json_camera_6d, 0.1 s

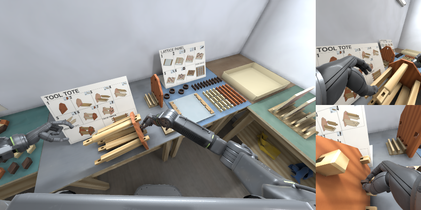R -89 124 656, -67 68 29, -16 -52 84, 0, tips 12 32 104, 14 47 106, 5 37 55, -8 33 50, -17 32 45. L -376 116 478, 74 32 59, 3 86 -50, 39, tips 13 -13 104, 20 -65 106, 5 -65 105, -8 -34 55, -18 -33 50. Base. Camera 671, 0 -63 -78
{"right": {"position": [-0.089, 0.124, 0.656], "rotation": [-0.726, -0.512, -0.458, -0.164, -0.519, 0.839], "gripper": 0.000, "thumb": [0.012, 0.032, 0.104], "index": [0.014, 0.047, 0.106], "middle": [0.005, 0.037, 0.055], "ring": [-0.008, 0.033, 0.050], "little": [-0.017, 0.032, 0.045]}, "left": {"position": [-0.376, 0.116, 0.478], "rotation": [0.668, -0.390, -0.633, 0.028, 0.864, -0.503], "gripper": 0.039, "thumb": [0.013, -0.013, 0.104], "index": [0.020, -0.065, 0.106], "middle": [0.005, -0.065, 0.105], "ring": [-0.008, -0.034, 0.055], "little": [-0.018, -0.033, 0.050]}, "base": [0.000, 0.000, 0.000]}

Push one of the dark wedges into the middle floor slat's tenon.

{"right": {"position": [-0.090, 0.123, 0.658], "rotation": [-0.726, -0.512, -0.458, -0.163, -0.519, 0.839], "gripper": 0.000, "thumb": [0.014, 0.043, 0.100], "index": [0.016, 0.035, 0.102], "middle": [0.005, 0.037, 0.055], "ring": [-0.008, 0.034, 0.049], "little": [-0.016, 0.032, 0.045]}, "left": {"position": [-0.376, 0.116, 0.478], "rotation": [0.669, -0.389, -0.633, 0.027, 0.864, -0.503], "gripper": 0.039, "thumb": [0.013, -0.013, 0.104], "index": [0.020, -0.065, 0.106], "middle": [0.005, -0.065, 0.105], "ring": [-0.008, -0.034, 0.055], "little": [-0.018, -0.033, 0.050]}, "base": [0.000, 0.000, 0.000]}
